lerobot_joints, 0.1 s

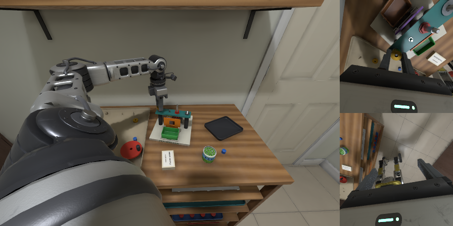R joints 138 45 -107 108 -53 97 -120, 361 -181 365, 0 0 -100, 0 -100 0, 110. L joints 48 87 -50 89 -92 88 -13, 371 530 133, 0 0 -100, -26 -97 0, 28. Torso joints 450. Base. Head 53 37. Camera 92 70 498, 48 64 -60, 80 -60 0
{"right_j1.pos": 137.8, "right_j2.pos": 45.0, "right_j3.pos": -107.3, "right_j4.pos": 107.9, "right_j5.pos": -53.5, "right_j6.pos": 97.2, "right_j7.pos": -119.9, "right_grip.pos": 100, "left_j1.pos": 47.9, "left_j2.pos": 86.8, "left_j3.pos": -49.8, "left_j4.pos": 89.2, "left_j5.pos": -92.1, "left_j6.pos": 88.1, "left_j7.pos": -13.1, "left_grip.pos": 26, "t1.pos": 450.3, "forward.pos": 0.0, "left.pos": 0.0, "turn_left.pos": 0.0, "pan.pos": 53.3, "tilt.pos": 37.1}

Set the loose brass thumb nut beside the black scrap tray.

{"right_j1.pos": 137.8, "right_j2.pos": 44.9, "right_j3.pos": -107.3, "right_j4.pos": 107.9, "right_j5.pos": -53.5, "right_j6.pos": 97.2, "right_j7.pos": -119.9, "right_grip.pos": 100, "left_j1.pos": 47.3, "left_j2.pos": 86.8, "left_j3.pos": -49.2, "left_j4.pos": 89.3, "left_j5.pos": -92.1, "left_j6.pos": 88.0, "left_j7.pos": 13.9, "left_grip.pos": 0, "t1.pos": 450.3, "forward.pos": 0.0, "left.pos": 0.0, "turn_left.pos": 0.0, "pan.pos": 53.2, "tilt.pos": 37.1}
